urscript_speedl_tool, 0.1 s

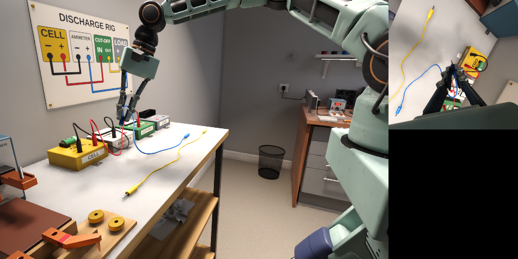R -204 148 621, -32 94 -12, -87 -34 -37, 11. Base. Camera 298, 1 30 96, 100 -2 0

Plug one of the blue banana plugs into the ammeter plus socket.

speedl(in_tool([-0.183, -0.076, 0.007, -0.02, -0.58, -0.92]), a=5)
rq_move(255)
set_base([0.000, 0.000, 0.00])
